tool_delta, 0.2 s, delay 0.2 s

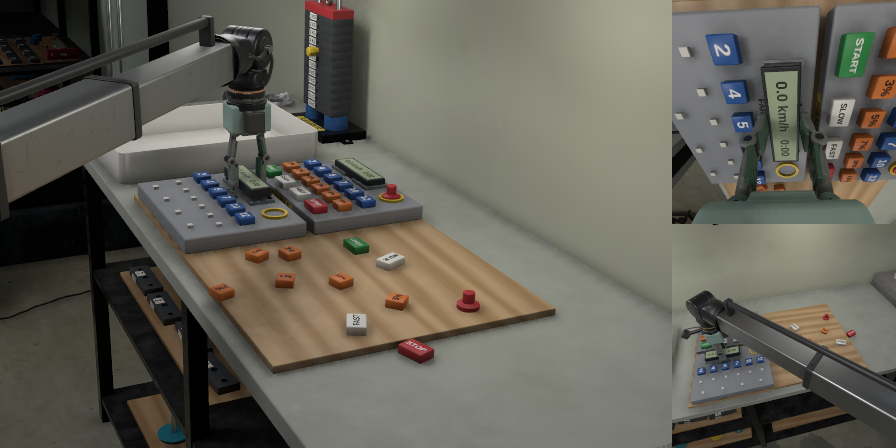R -142 549 1637, 0 100 0, 90 0 43, 38. Base. Camera 618, 1 36 93, 100 -3 0

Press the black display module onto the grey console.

R500500511500500500463 B500500500
